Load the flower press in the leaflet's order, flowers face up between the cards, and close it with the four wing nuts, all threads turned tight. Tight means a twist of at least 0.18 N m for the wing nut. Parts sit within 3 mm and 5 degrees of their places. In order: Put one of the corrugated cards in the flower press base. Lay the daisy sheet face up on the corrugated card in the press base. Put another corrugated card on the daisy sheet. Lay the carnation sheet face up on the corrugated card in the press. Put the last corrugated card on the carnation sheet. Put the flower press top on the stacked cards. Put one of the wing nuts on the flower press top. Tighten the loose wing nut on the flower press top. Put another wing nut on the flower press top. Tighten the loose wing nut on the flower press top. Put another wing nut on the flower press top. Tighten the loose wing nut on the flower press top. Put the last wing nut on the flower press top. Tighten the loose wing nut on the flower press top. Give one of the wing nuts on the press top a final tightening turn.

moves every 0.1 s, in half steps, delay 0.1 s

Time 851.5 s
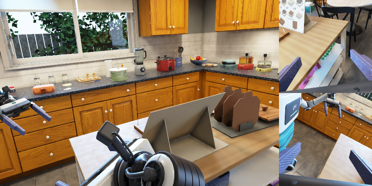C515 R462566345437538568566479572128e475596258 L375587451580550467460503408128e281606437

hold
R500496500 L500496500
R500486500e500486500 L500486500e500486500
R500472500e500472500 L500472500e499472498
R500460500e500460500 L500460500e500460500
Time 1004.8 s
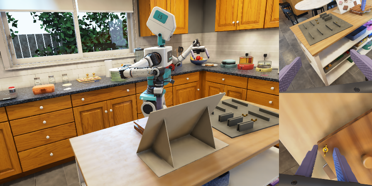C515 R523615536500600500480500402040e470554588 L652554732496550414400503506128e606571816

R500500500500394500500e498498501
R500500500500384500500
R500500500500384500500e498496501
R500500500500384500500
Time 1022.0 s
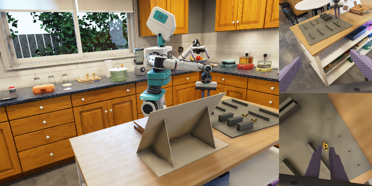C515 R604617555500600500402500522018e530538567 L652554732496550414400503506128e606571816

R500500500500460500500
R500500500500480500500
hold
R500506500
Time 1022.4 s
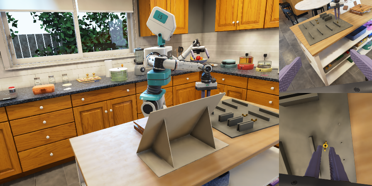C515 R604617555500600500400500496018e530538567 L652554732496550414400503506128e606571816

R500512500
R500522500
R500532500
R500534500
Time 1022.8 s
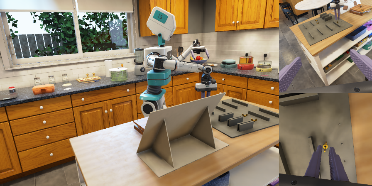C515 R604621555500600500400500496018e531540567 L652554732496550414400503506128e606571816

R500528500e506502501
R500518500e501498502
R500508500500500500481
hold
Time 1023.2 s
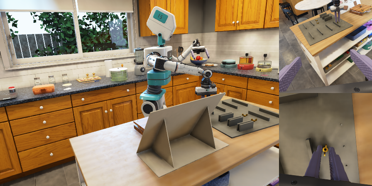C515 R604626555500600500400500496018e532540567 L652554732496550414400503506128e606571816

hold
hold
hold
hold
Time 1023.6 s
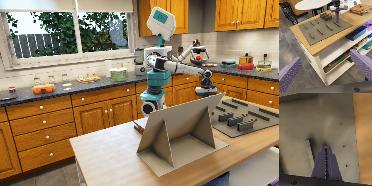C515 R604626555500600500400500496002e532540567 L652554732496550414400503506128e606571816

hold
hold
R500486500
R499468498
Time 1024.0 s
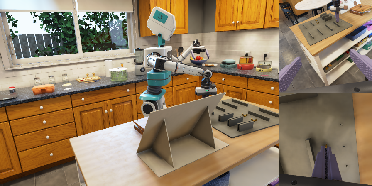C515 R603626555499600500400499496002e532540567 L652554732496550414400503506128e606571816

R491448494
R480436487500502500500
R454444467500504500500
R425464448500506500500
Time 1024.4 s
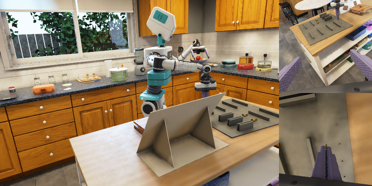C515 R600614553500600499400500497002e525538566 L652554732496550414400503506128e606571816

R405478434500508500500
R398484427501510502500
R395488426501510502500
R396488428498510501500
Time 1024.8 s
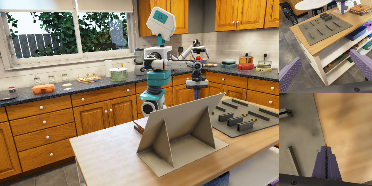C515 R579609538500600500400500504002e508540568 L652554732496550414400503506128e606572816

R396488428498510501500
R395486426499510503500
R395486426499510503500
R398488427498510501500
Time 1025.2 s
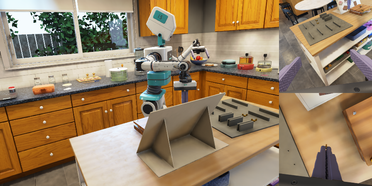C515 R559607524500600500401500510002e499541570 L652554732496550414400503506128e606572816

R395488426498510501500
R395488426498508501500
R401488427498508501500
R408488435499508503500
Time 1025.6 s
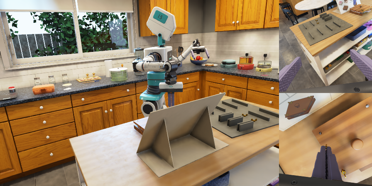C515 R533604506500600500402500518002e496542571 L652554732496550414400503506128e606572816

R432490451499506503500
R457494468498504501500
R482498483
hold
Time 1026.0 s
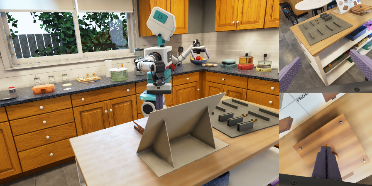C515 R520602497500600501403500522002e500541570 L652554732496550414400503506128e606572816

hold
R500500500
B501500500
B508500494
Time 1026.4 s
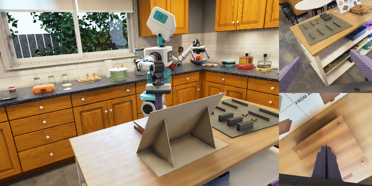C515 R519602497500600500403500522002e501540569 L652554732496550414400503506128e606571816

B521500484
B535499472
R503502498 B546498463
L502502496 B554498457
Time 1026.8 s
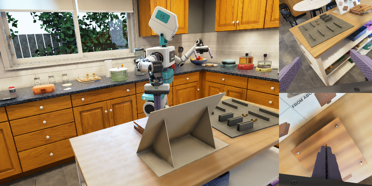C515 R517602494500600500404500528002e503541567 L663554720491550414401503512128e627572804

R497500499 L501500497 B558498455
B558498455
B553498458
B545498464
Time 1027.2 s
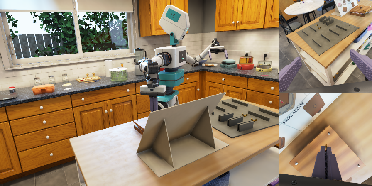C515 R511602487500600500409500541002e507541562 L687554691479550416403503525128e663571780

R498500501 B534499472
B520499483
R501500502 L498498504
hold
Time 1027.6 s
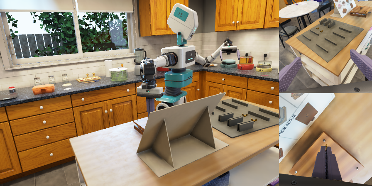C515 R507602484500600500412500548002e509540559 L698555675473551418405502532128e676571769

R498498501
hold
hold
L500500500
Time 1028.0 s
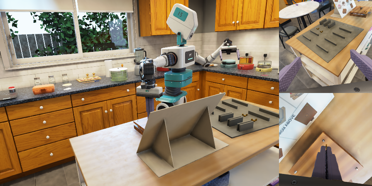C515 R507602484500600500412500548002e508540559 L697554676474550418405503532128e675571769

hold
hold
R502510496500498500500
R502522492500494500500
